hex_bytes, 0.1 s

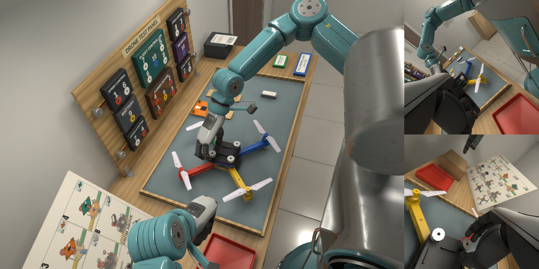R -45 675 516, 0 100 1, -69 1 -72, 30, tips 15 25 124, 23 69 126, 6 70 125. L -56 595 239, 0 100 0, -40 0 -92, 0, tips 21 -44 80, 17 -47 124, 6 -43 74. Base. Camera 778, -8 75 66, 99 11 0

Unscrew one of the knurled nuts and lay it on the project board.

80D7FD8047F97FE910B07800800800800800800800800800800800800800800800FFF800800800800800800800800800800800800
